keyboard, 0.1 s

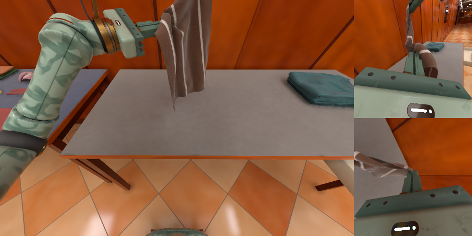R 76 -46 465, 3 54 84, 16 -84 53, 2. L -46 73 396, 83 -2 56, 53 36 -77, 2. Base. Head 0 48. Camera 1219, 0 74 67, 100 0 0

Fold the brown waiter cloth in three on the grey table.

R> a4 r2 w3 l1 L> f3 w2 k1 q1 l1 x2
